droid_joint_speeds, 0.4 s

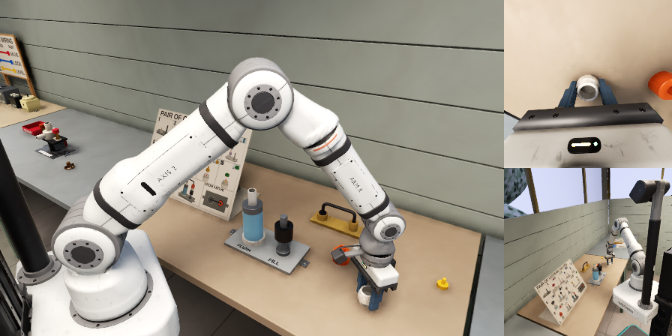R joints 22 47 97 0 36 -10, 583 -210 18, 0 0 -100, 21 98 0, 41. Torso joints 541. Base. Camera 97 -591 679, 40 78 -48, 88 -46 -3

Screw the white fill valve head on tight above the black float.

[-0.07, -0.24, 0.13, -0.01, 0.11, -0.81, 0.66, 0.000, 0.000, 0.000, 0.000]
